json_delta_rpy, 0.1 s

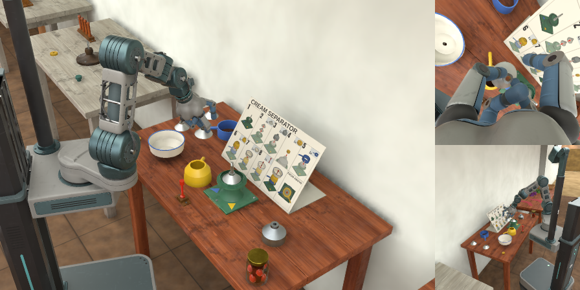R 484 160 211, 40 19 -90, 43 -91 0, 17, tips 0 -14 156, 52 0 157, 0 22 161, 23 0 98. Base. Camera 197 -1358 1216, 18 80 -58, 98 -22 0

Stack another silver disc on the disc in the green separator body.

{"arm": {"position": {"x": 10.0, "y": -21.8, "z": 1.6}, "rotation": {"roll": 0.2, "pitch": -0.1, "yaw": -2.9}, "grip": 0.02}}
